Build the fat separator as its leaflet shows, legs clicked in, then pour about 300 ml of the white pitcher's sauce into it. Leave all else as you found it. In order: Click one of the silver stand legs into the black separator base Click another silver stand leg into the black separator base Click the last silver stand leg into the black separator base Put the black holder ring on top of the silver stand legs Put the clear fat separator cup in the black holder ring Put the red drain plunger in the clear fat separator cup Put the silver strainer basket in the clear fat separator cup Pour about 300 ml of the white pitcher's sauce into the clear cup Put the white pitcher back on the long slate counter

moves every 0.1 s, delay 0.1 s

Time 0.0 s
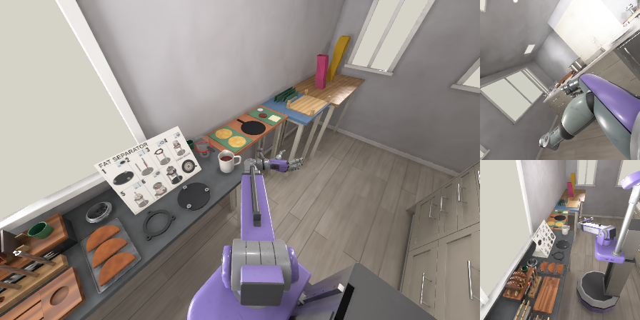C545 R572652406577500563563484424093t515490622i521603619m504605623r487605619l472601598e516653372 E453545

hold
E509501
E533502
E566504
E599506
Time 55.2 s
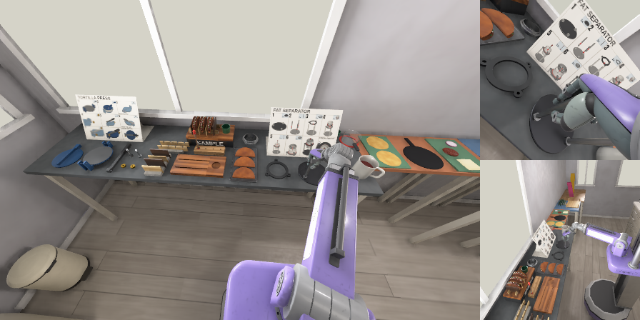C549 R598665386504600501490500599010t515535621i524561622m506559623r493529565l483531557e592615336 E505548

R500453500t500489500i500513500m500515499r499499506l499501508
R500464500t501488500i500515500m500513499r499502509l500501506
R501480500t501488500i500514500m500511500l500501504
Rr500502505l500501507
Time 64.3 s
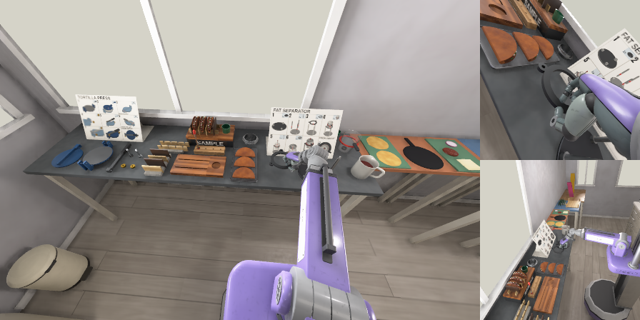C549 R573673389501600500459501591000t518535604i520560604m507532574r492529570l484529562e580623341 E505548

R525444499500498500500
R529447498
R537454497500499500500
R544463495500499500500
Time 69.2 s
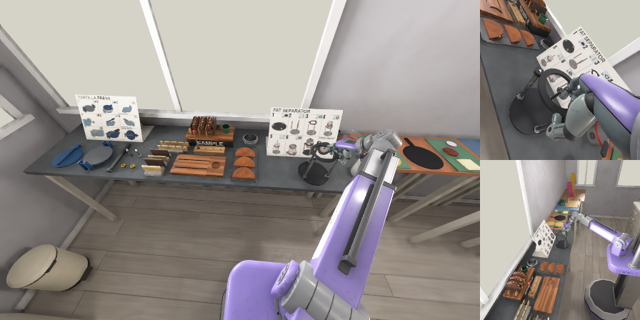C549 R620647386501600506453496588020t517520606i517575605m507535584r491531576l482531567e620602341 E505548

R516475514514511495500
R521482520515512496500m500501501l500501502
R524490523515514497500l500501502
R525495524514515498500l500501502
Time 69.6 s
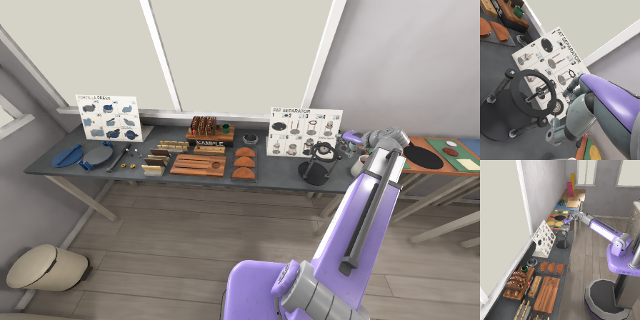C549 R630643393508597524466480592027t516516607i516580606m507536586r491531578l482532569e623604337 E505548

R525498525513516499500
R525501525512516500500
R524504526511517502500
R523505526510517503500
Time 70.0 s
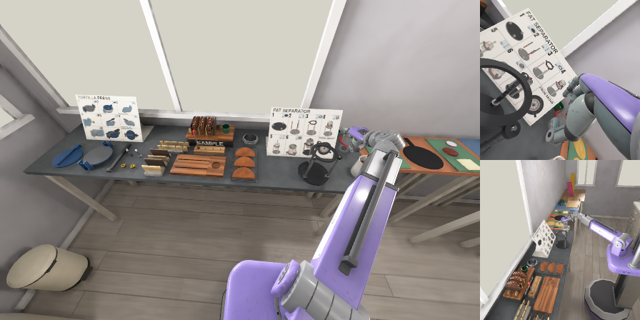C549 R639640405515592536489465593027t516516607i516580606m507537586r491531578l482532570e622606342 E505548

R523506526508518504500
R524507526507518505500
R524508527506518506500
R523509527505518506500
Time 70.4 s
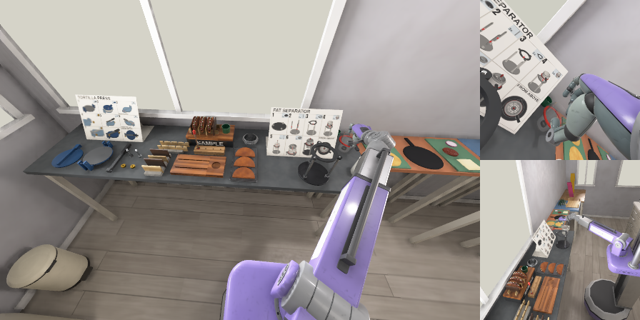C549 R649642416517590541515457589027t516516607i516580606m507537586r491531578l482532570e624611350 E505548

R522510528504519507500
R522509528503519507500
R523510529502519507500
R524510530501519507500
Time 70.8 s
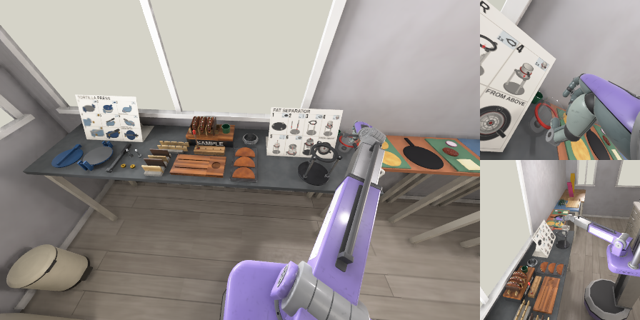C549 R658646427518590540541456580027t516516607i516580606m507537586r491531578l482532570e626615362 E505548

R526510531500519506500
R528509532499519506500
R530509535498519506500
R532509536498518506500
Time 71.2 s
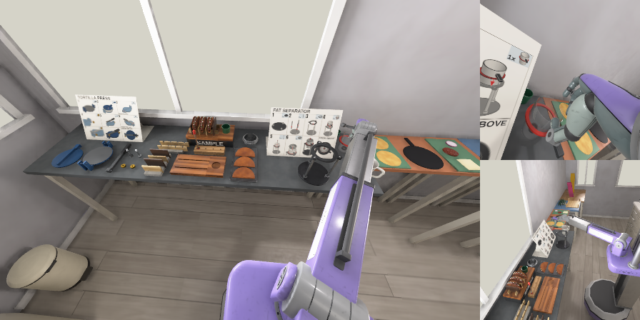C549 R669650440519592534564462567027t516516607i516580606m507537586r491531578l482532570e631616381 E505548

R528508531498514505500
R521506524498510503500
R512503513
R504501504499502500500
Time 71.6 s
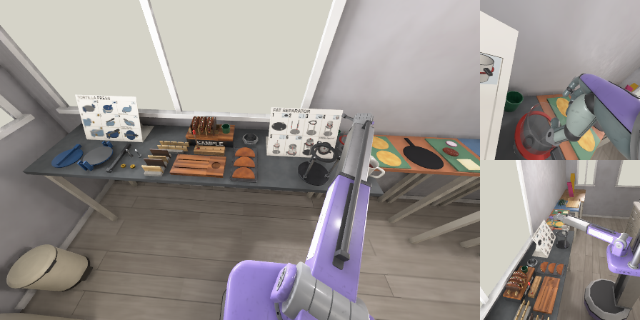C549 R678653450519594529575468558027t516516607i516580606m507537586r491531578l482532570e637616395 E505548

hold
hold
hold
Rt500499501i500502501m500500501
Rt501490509i500514503m499508511r499502506l500501502
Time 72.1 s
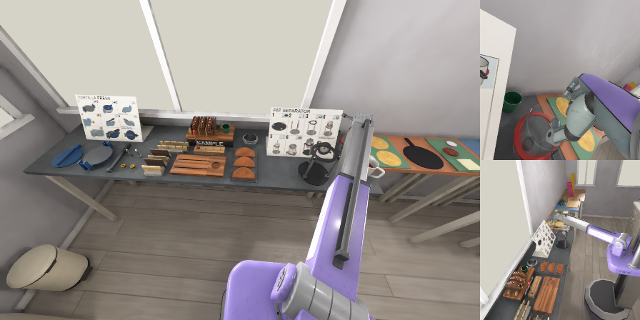C549 R678653450519594528575468557028t516516607i516581607m507537586r491531578l482532570e637616396 E505548

Rt501475513i502530501m497536527r497518525l497508517
Rt500461507i504541495m497571524r494559536l491537532
Rt498457490i505536490m499583506r495585521l486572520
Rt498470485m500562491r498578500l488581491
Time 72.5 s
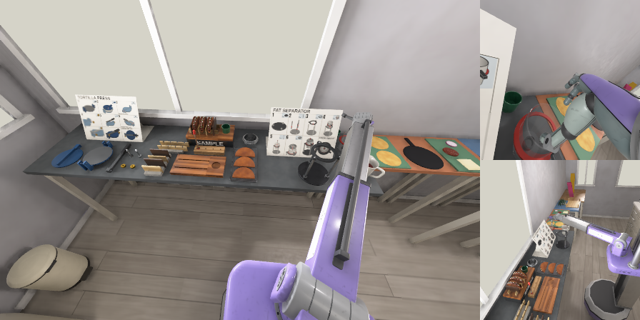C549 R678653450519594528575468557093t517479617i519621604m503600615r486582615l474566602e637616396 E505548

Ri502509494m501530489r502545488l493557476
Ri501503498m500511494l500523483
Rr501510493l501506493
Rl501502498
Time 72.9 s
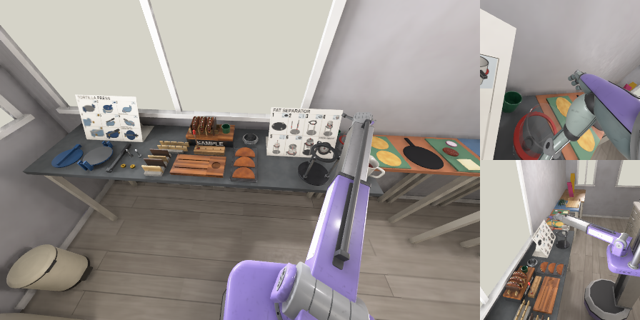C549 R678653450519594528575468557093t515463605i521630599m504631603r488628603l468621580e637616396 E505548

R500502499t500503502i500497503m500496503r500498502l501500500
R500509499t500507505i500493507m500492507r500491508l502497504
R499514499t500508508i500490509m500489509r500488510l502494507
R499516499t500511508i500489509m500489509r500489509l502492509
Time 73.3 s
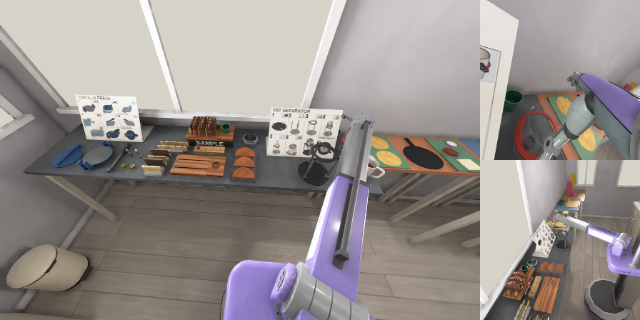C549 R678657450519594528575468557093t515469610i521624605m504625609r488623608l470619583e637619396 E505548

R499516499t500511507i500489508m500489508r500490508l502491509
R500516499t500511505i500494504m500496503r500495503l501492508
R500516499i500495504m500496504r500496502l501497503
R500515499t501503503i500499500m500501500r500498501l500497502
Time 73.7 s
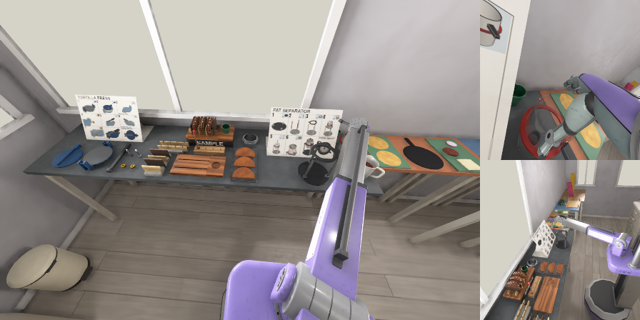C549 R678664450519594528575468557093t515481618i521614612m504616616r488614614l471610592e637625396 E505548

R499516499t500499500i500497501m500498501
R499515499t500499500i500496502m500496501
R499511499t500503501i500495503
R500504499t500501499i500500501m500498501
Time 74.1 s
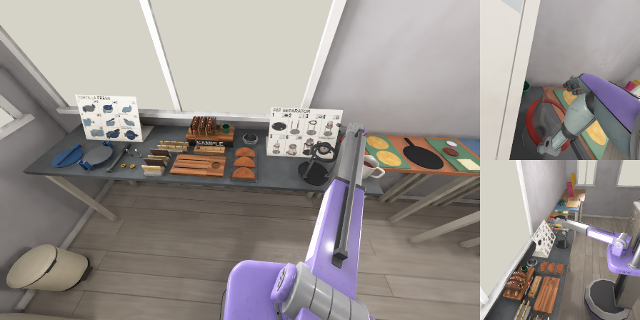C549 R678670450519594528575468557093t515482619i521610615m504612618r488613615l471608593e637631396 E505548

Rt500504500i501500500
Rt500499499i500502500l500499501
Ri500501500
hold
Rl500501500
hold
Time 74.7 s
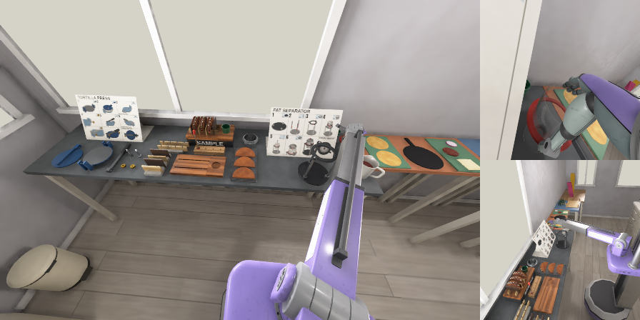C549 R678671450519594528575468557093t515483618i521611615m504612618r488613615l471608594e637631396 E505548

R499498498
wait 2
R500498499
hold
Rt500502501i500496502m500500501r500498501l500493505
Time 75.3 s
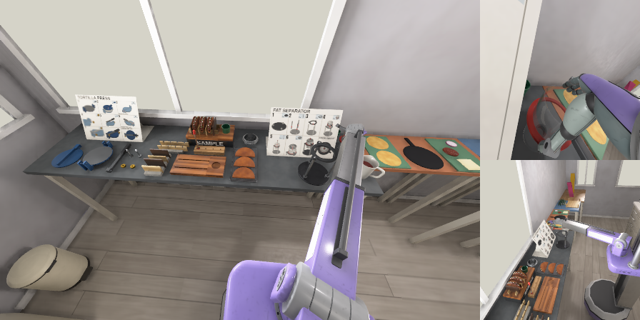C549 R678670450519594528575468557093t515483618i521611615m504612618r488613615l471608594e637631396 E505548

R500499499t500505503i500493504m500497503r500495503l500491506
R500500499i500493504m500496503
Ri500496502m500495503r500495503l501495503
Ri500499500m500494502r500494502
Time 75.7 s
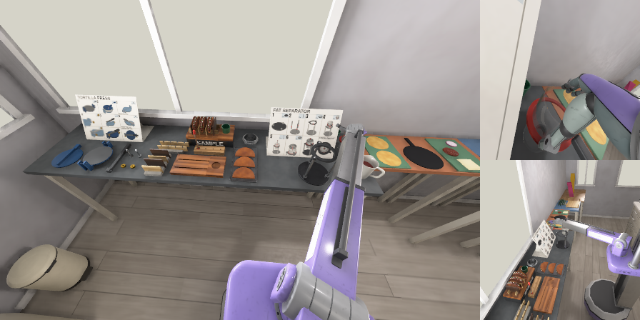C549 R678670450519594528575467557093t515487621i521608617m504609621r488608618l472599600e637631396 E505548

Rt500503500i500495502m500498500r500493501l500499500
Rt500511501i500491503m500497500r500498501
Rt500519502i500487504m500495500r500497501
Rt500523503i499486504m500494501r500496501
Rm500493502r500498501
Ri499485504r500499500
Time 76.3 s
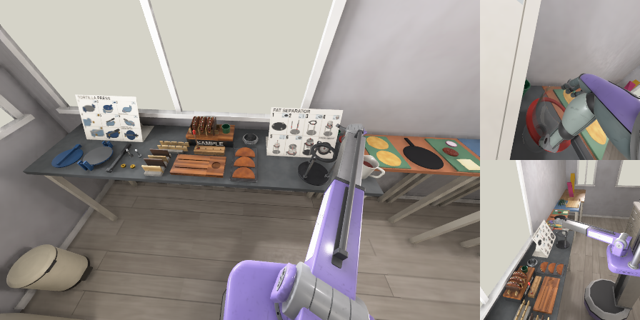C549 R678670450519594528575468557093t515489621i522606618m504608621r487607619l471599600e637631396 E505548

Rr501495502
Rr501498501
hold
hold
Rt499522502r501496501
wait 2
R499492499r500498501
R499483499500499500500
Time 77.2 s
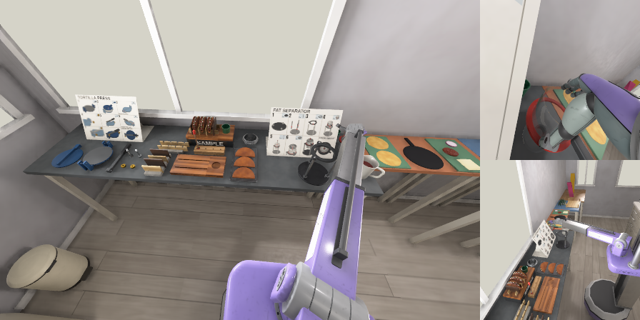C549 R678670450519594528575468557093t515490622i522605618m504607622r488606619l471599600e637630396 E505548

R497469496501496500500t499522502i499485504m501493501r500495501l500499500
R494458490501493500500r501497501
R488452483500489500500t500521502m501491502r501496501l500498501
R482450477500486500500
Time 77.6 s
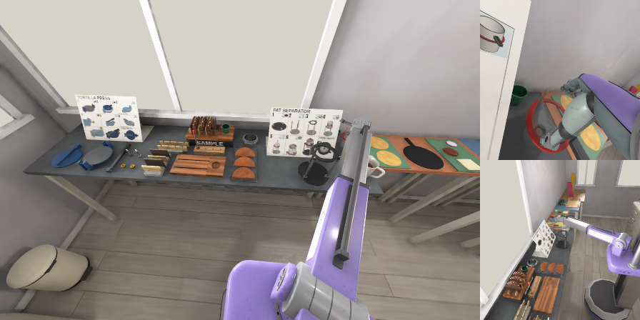C549 R676655447516594530570468564093t515492622i522603619m504606622r488605619l471598600e637618390 E505548

R477451473500483500500
R473454470500482500500
R469458470500480500500
R466461470500480500500
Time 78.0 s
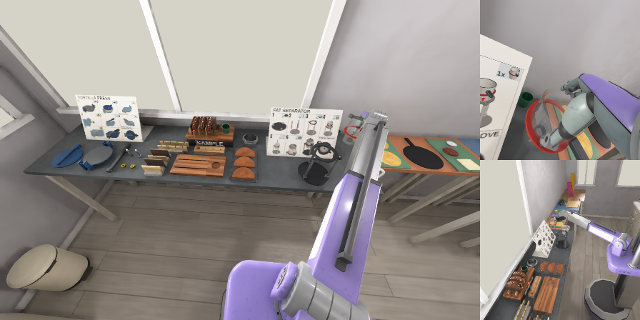C549 R665637436509594533552468579093t515491622i522603619m504606623r488604619l471596601e635602375 E505548

R463464471500479501500
R460468473500479501500
R457472476500479501500
R454477477500479501500
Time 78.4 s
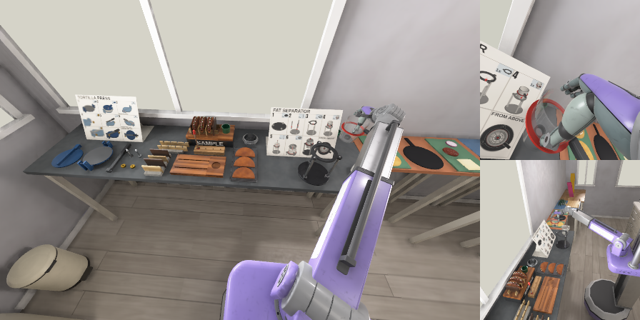C549 R649625425500594534528467590093t515491622i522603619m504606623r488604619l471596601e630592362 E505548

R451481476500479501500
R450486473500479501500
R452489468500480501500
R455493464500481501500t501523502i498488503
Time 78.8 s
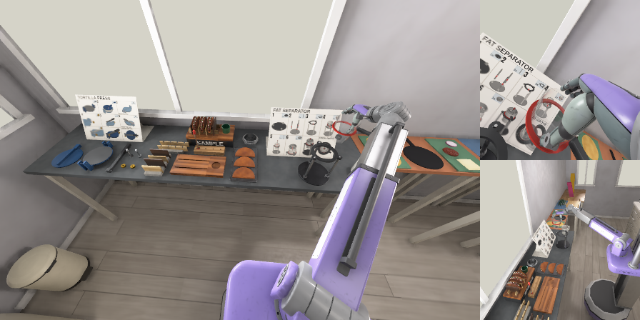C549 R629619415490594533501467594093t515491622i522603619m504606623r488604619l471596601e623587353 E505548

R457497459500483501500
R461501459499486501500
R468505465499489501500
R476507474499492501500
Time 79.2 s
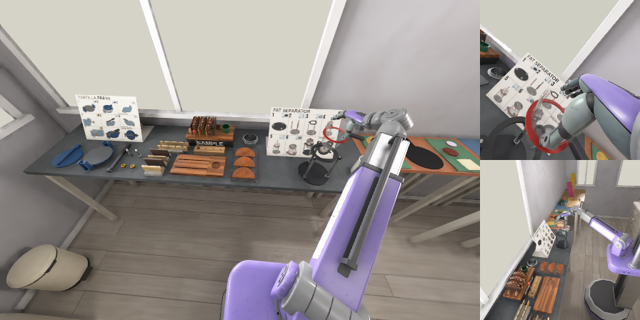C549 R613619400484594530482467593093t516491622i521602619m504606623r488604619l471596601e615588340 E505548

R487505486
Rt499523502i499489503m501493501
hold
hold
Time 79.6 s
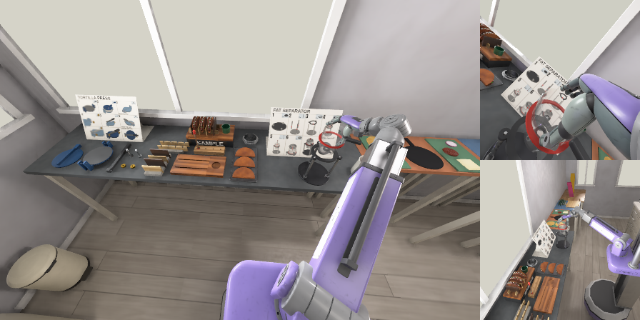C549 R612624395482594529478467592093t516491622i521602620m504606623r488604619l471596601e616593337 E505548

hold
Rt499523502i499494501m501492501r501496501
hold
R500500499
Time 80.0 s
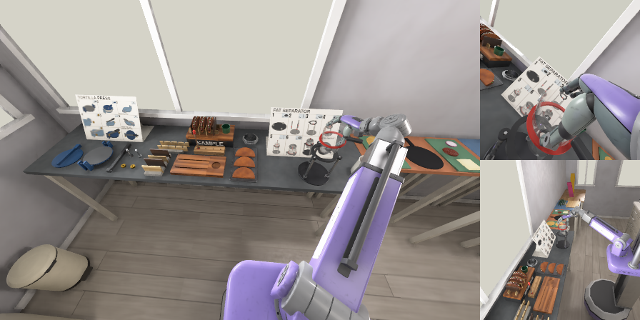C549 R612624395482594529478468592093t515491622i521598621m504606623r488604619l471596601e616593337 E505548

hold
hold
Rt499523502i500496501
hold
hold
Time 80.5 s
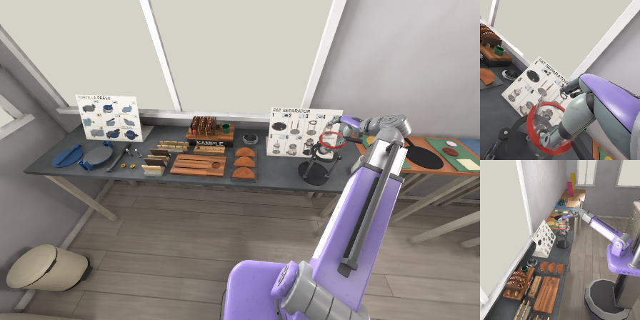C549 R612624395482594529478468592093t515491622i521599621m504606623r488604619l471596601e616593337 E505548

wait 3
R500498499499500506500
R501500499497500510500
R501510499498500509500
R500521499
